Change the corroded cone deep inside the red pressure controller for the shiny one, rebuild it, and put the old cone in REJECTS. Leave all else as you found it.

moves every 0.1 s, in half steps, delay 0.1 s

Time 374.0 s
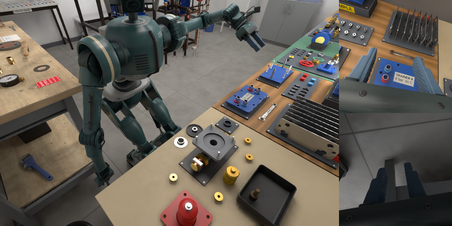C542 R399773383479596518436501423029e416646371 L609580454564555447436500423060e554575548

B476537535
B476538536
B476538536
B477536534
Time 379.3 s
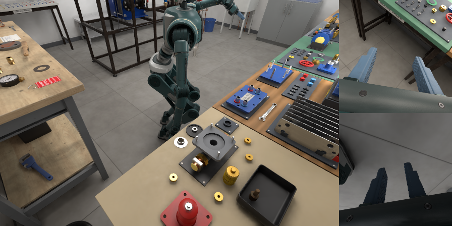C542 R501785469473596506482501402029e519657471 L650591632582555485481500402060e554586691

R503542499e503542497 L500540500e500544500
R500544500e499544504 L500542500e500542500
R500546500e496546505 L500544500e500542500
R500546500e497546503 L500546500e500544500
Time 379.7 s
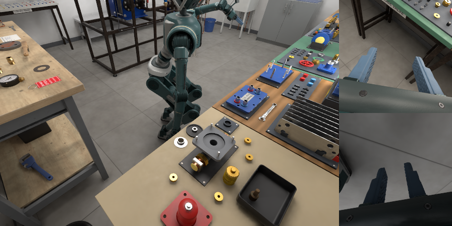C542 R501794469473596506482501402029e519667472 L650600632582555485481500402060e554595691

R500542500e505542493 L500542500e500544500
R500542500e505540493 L500540500e500544500
R501546498e497546503 L500546500e500546500
R500546500e497546503 L500546500e500546500
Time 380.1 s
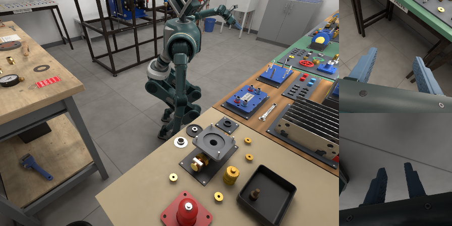C542 R501804469473596506482501402029e519676472 L650610632582555485481500402060e554604691

R499544502e499544502 L500546500e500546500
R502540501e504540495 L500542500e500542500
R500540500e504540495 L500538500e500540500
R501542498e501542498 L500542500e500542500
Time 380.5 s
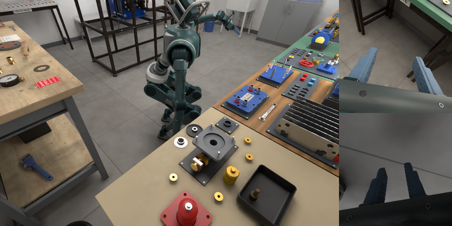C542 R501813469473596506482501402029e519685472 L650619632582555485482500402060e554614691

R498542499e500544500 L500542500e500544500
R498538499e508538490 L499536502e500540500
R500528500e525528475 L500528500e503536499
R500516500e519516480 L500518500e504524500
